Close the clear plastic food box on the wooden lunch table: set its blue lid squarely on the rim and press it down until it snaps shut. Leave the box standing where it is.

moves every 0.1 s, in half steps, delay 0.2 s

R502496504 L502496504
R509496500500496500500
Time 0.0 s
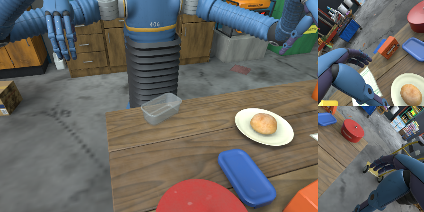C537 R435551391500600500526500404116t515473639i523611642m506611642r489611637e330559455 L598554375500600500474500596116t515527639i523389642m506389642r490388637e645568486

R519498492500490500500
R536504483500484500500 L501498502
R555508475499476498500
R572510466497472499500
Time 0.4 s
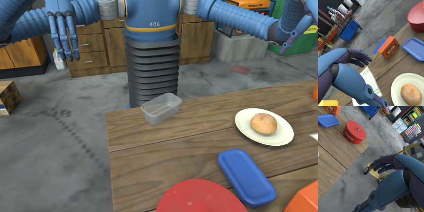C537 R439552389500600500533500406116t515473639i523611642m506611642r489611637e333561451 L598554375500600500474500596116t515527639i523389642m506389642r490388637e645568486

R585512459497470499500
R592514456499468498500
R594516455499468498500
R595516454499470498500
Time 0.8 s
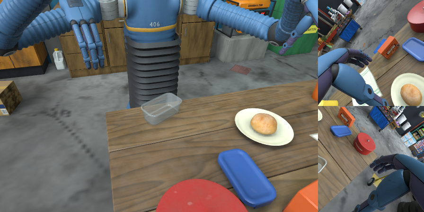C537 R456555380501600500553500415116t515473639i523611642m506611642r489612637e346566440 L598554374500600500474500596116t515527639i523389642m506389642r490388637e645568486

R597518453497470499500e580522446
R597520453497468499500e582520450
R595520454499468498500e584520453
R595522454499470498500e586520454
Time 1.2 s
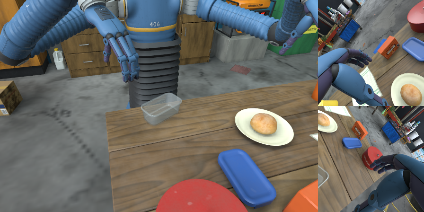C537 R477559370501600500571499430116t515473639i523611642m506611642r489612637e363569428 L598554375500600500474500596116t515527639i523389642m506389642r490388637e645568486

R597522453496470497500e588518457
R595526454496470497500e588516462
R593522453498470496500
R593526453499468498500
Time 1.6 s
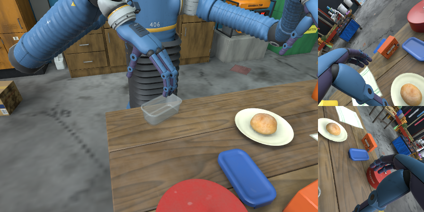C537 R498565360502600500585498448116t515473639i523611642m506611642r489612637e381572420 L598554374500600500474500596116t515527639i523389642m506389642r490388637e645568486

R593528453499468498500
R593530453497470499500
R591532454496470497500
R590536457498470496500
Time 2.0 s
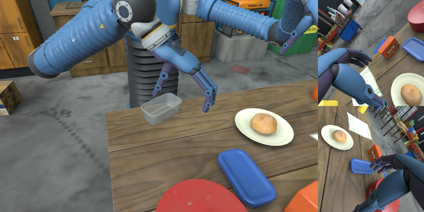C537 R518572349503600501595498469116t515473639i523611642m506611642r489612637e402574414 L598554375500600500474500596116t515527639i523389642m506389642r490388637e645568486

R587538456499470498500
R587540456497468499500
R586544457496468497500
R580550459496470497500
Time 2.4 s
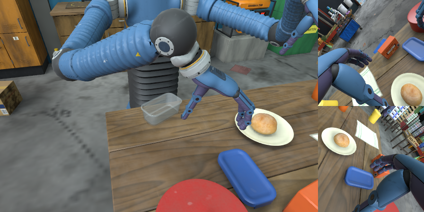C537 R538581340504600501600496492116t515473639i523611642m506611642r489612637e425573411 L598554375500600500474500596116t515527639i523389642m506389642r490388637e645568486

R572554461497470499500
R562554467497472499500
R549556474497474499500
R535556481497478499500
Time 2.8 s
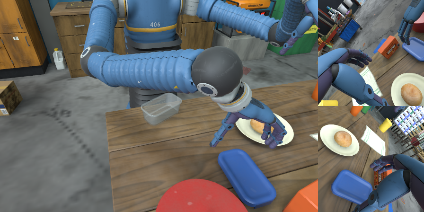C537 R554593331505600502599495515116t515473639i523611642m506611642r489612637e450570412 L598554375500600500474500596116t515527639i523389642m506389642r490388637e645568486

R524550490497486499500
R512540496497492499500
R502528499
R498514501
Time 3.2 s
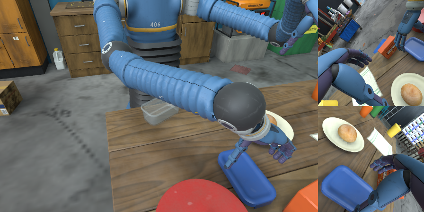C537 R561605328505600502596495527116t515473639i523611642m506611642r489612637e463568415 L598554375500600500474500596116t515527639i523389642m506389642r490388637e645568486

hold
hold
hold
R497498504
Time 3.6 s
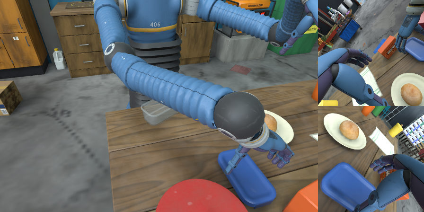C537 R561607328505600501596495527116t515473639i523611642m506611642r489612637e464569415 L598554375500600500474500596116t515527639i523389642m506389642r490388637e645568486

R496514505r500497500
R495530507502502499500t500508503i500495501m500497500r500494500e507510505
R495542507t500501501i500499500m500499500r500499500
R495542507t500502501i500497500m500496500r500498500
R497534506t500503501i500497499m500495500r500495500
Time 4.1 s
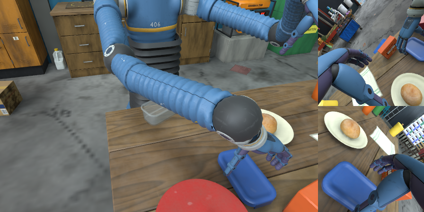C537 R561612329505600502596495526116t515477640i523608643m506609642r490607637e462572415 L598554375500600500474500596116t515527639i523389642m506389642r490388637e645568486

R497520504t500506501i500496500m500495500r500495500
R498510505i500495500m500495500r500495500
R498506505t500503500i500495500m500495500
Rt500505501i500498500m500499500
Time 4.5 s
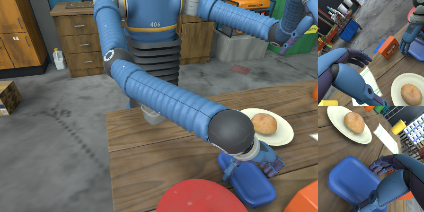C537 R561619329505600502596495526108t515481641i523604642m506604642r490603637e462576416 L598554375500600500474500596116t515527639i523389642m506389642r490388637e645568486

Rt500512502i500495501m500497500r500499500
R496496502t500500499i500499500m500498500r500499500
Rt500499500i500499500m500499500r500496500
Rt500511502i500493500m500497500r500495500
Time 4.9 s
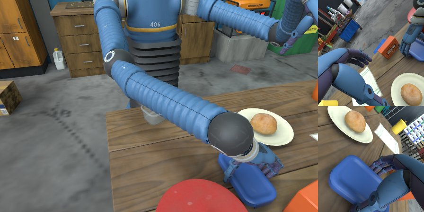C537 R561620329505600502596495526096t515489642i523599643m506600642r490600637e462576416 L598554375500600500474500596116t515527639i523389642m506389642r490388637e645568486

Rt500525503i499485500m500491500r500499500
Rt500527502i499484500m500491500r500495500
Ri499484500
Rt502530501i499481500m500490499r500494500
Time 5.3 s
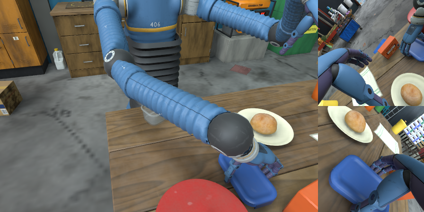C537 R560620329505600502596495526093t515490643i523597642m506598642r490599637e462576416 L598554375500600500474500596116t515527639i523389642m506389642r490388637e645568486

Rt502536500i499479499m500489499r500493500
Ri499478499
Rm500489499
hold
Rt503538500i499477499m500488499r500493500
Rt503540499i499476499r500492500
R497492504t503541499m500487499
R497480504i499475499
R496460505
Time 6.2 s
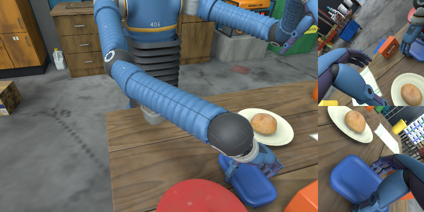C537 R560620329505600502596495526091t515491643i523597642m506597642r489597637e462576416 L598554375500600500474500596116t515527639i523389642m506389642r490388637e645568486

R493434508499504498500
R490414515499508498500
R479404525497516499500e446490488
R470402537497526499500e418502487
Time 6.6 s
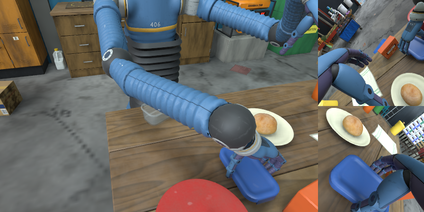C537 R560610330506600501597494524091t516491643i523597642m506597642r489597637e458574414 L598554375500600500474500596116t515527639i523389642m506389642r490388637e645568486

R455416556498530496500e396520492
R446438572498532496500
R435458582498532496500
R432474589498532496500
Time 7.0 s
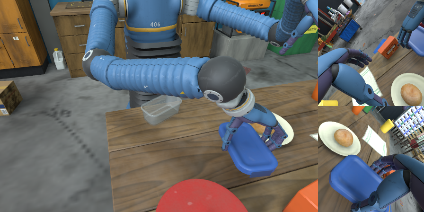C537 R553592339506600498600494506091t516491643i523597642m506597642r489597637e434577412 L598554375500600500474500596116t515527639i523389642m506389642r490388637e645568486

R433486590498532496500
R433488590498532496500
R431492591498532496500e400524524
R429496592498532496500t501540499
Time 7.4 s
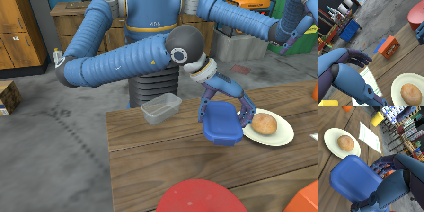C537 R539587357508599493598491482091t516491643i523597642m506597642r489597637e409585415 L598554375500600500474500596116t515527639i523389642m506389642r490388637e645568486

R431500591499532498500
R433500590499532498500
R433502590497532499500
R432506589497532499500
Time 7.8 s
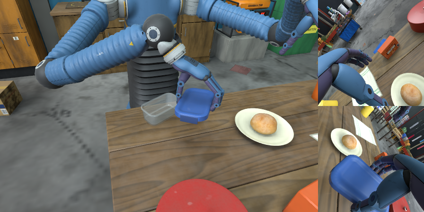C537 R524587375508599489590488459091t515491643i523597642m506597642r489597637e389589421 L598554375500600500474500596116t515527639i523389642m506389642r490388637e645568486

R436514584497532499500
R443522576497532499500
R454532563499530498500
R466538547499528498500
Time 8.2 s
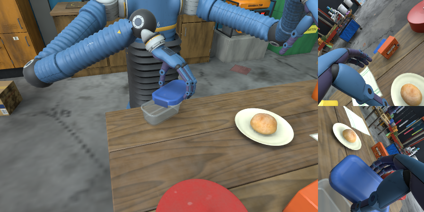C537 R510590393507598484578485439091t515491643i523597642m506597642r489597637e375593429 L598554375500600500474500596116t515527639i523389642m506389642r490388637e645568486

R478534532498520501500
R488526520498510501500
hold
R497502504
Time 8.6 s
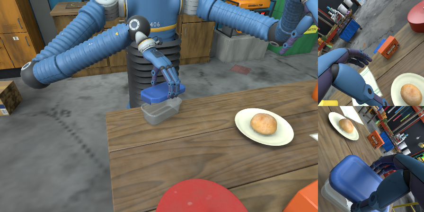C537 R503597402505598481566483427091t515491643i523597642m506597642r489597637e371597433 L598554375500600500474500596116t515527639i523389642m506389642r490388637e645568486

hold
hold
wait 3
R501494502
hold
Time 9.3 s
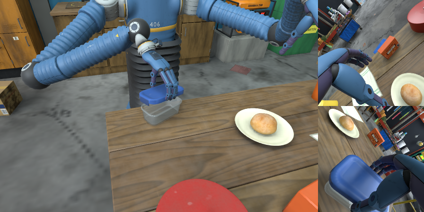C537 R502599402505598481565483426091t515491643i523597642m506597642r489597637e370598433 L598554375500600500474500596116t515527639i523389642m506389642r490388637e645568486

hold
hold
R497508499502500499500e496500505
R496518497
R497522499
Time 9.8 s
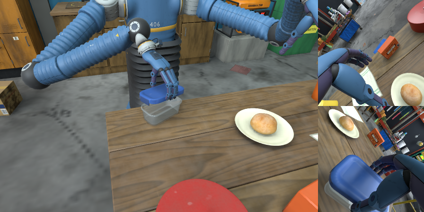C537 R503598402505598482565483426091t515491643i523597642m506597642r489597637e370597433 L598554375500600500474500596116t515527639i523389642m506389642r490388637e645568486

R498520501t500539499i498475498r501492501
R498514501
R498508501
R497500499
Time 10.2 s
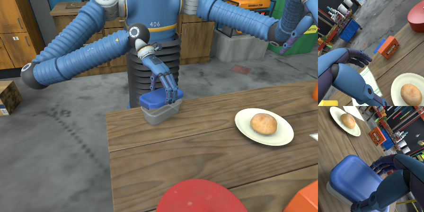C537 R502603402505598482565483426091t515491643i523597642m506597642r490598637e368599435 L598554375500600500474500596116t515527639i523389642m506389642r490388637e645568486

R494498497
R491500496503500496500
R491504496507500492500
R494506497509500491500
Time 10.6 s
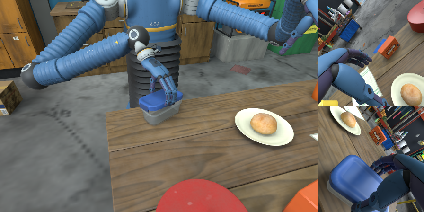C537 R501605401505598483565483426091t514491643i523597642m506597642r490598638e367600436 L598554375500600500474500596116t515527639i523389642m506389642r490388637e645568486

R496508497507500492500
R501506497
R503500496501500497500
R505498497t502539499r500493500
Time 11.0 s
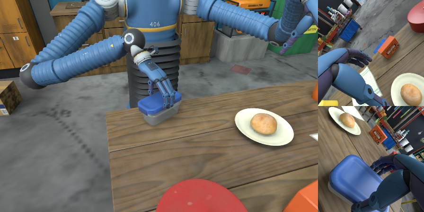C537 R501607400511599488564484425091t514491643i523597642m506597642r490598638e364601439 L598554375500600500474500596116t515527639i523389642m506389642r490388637e645568486

R505498497503500501500
R504500495506500506500
R504500495509500509500
R504502498512500510500
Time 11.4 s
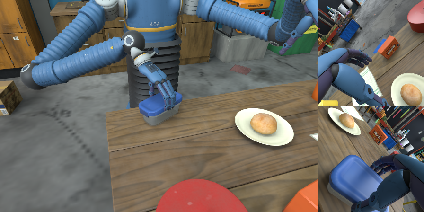C537 R501607399511599490564485425091t514491643i522597642m506597642r490598638e366601437 L598554375500600500474500596116t515527639i523389642m506389642r490388637e645568486

R503502501512498510500
R501502502
R500502500501500502500
R500502500
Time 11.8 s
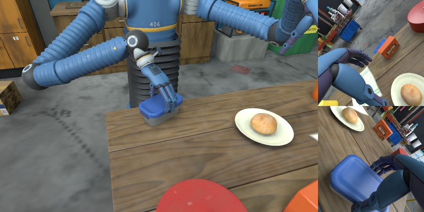C537 R502608399504600497566495425091t514491643i522597642m506597642r490598638e370600435 L598554375500600500474500596116t515527639i523389642m506389642r490388637e645568486

hold
Rt503539499
hold
R499498503
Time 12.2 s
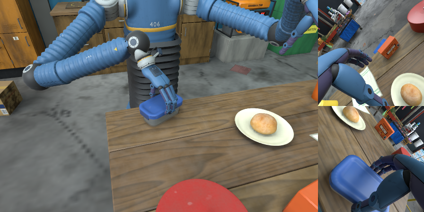C537 R502609399504600497566495425091t515491643i522597642m506597642r490598638e370600435 L598554375500600500474500596116t515527639i523389642m506389642r490388637e645568486

R499500503
R499504503
R499506503
R499510503
R500512500
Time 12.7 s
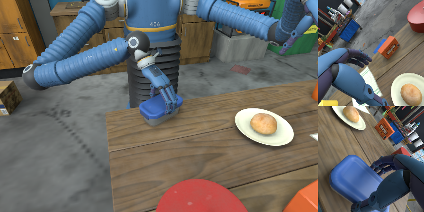C537 R502610399504600497566495425091t515491643i522597642m506597642r490598638e370600435 L598554375500600500474500596116t515527639i523389642m506389642r490388637e645568486

R500512500
R501512502
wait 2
R499508503t501520501i500487500m500493500r500496500
R499504503t499500500i500500501m500500501r500500501
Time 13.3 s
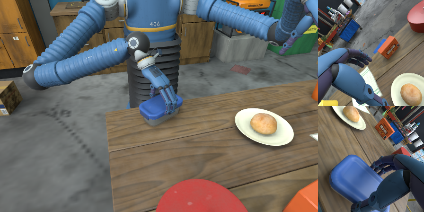C537 R502610399504600497566495425092t515491643i522597642m506597642r489598637e370601435 L598554375500600500474500596116t515527639i523389642m506389642r490388637e645568486

R501502502t500499500i500501500m500501500r500501500
R501500502
R499496503t500501501m500501500r500501500
R499492503t500500501i500501500m500501500
R499480503t501498501i500505500m500505500r500505500
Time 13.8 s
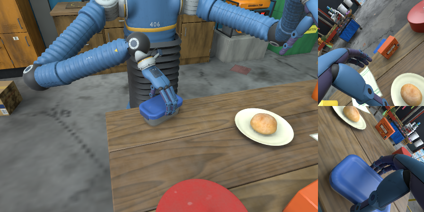C537 R502610399504600497566495425096t515488642i522599642m506599642r489599638e370601435 L598554374500600500474500596116t515527639i523389642m506389642r490388637e645568486

R499464503t501490498i500512500m500509500r500510500
R499444507t500487496i500511500m500510500r500511500e508474482
R500430513i500506500e511466478
R499422519i500501500
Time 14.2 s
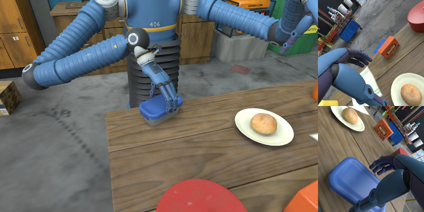C537 R502604399504600497566495425116t515478641i523610642m506608642r489609638e370598433 L598554375500600500474500596116t515527639i523389642m506389642r490388637e645568486

R498420526
R496424531
R497428533
R497442529
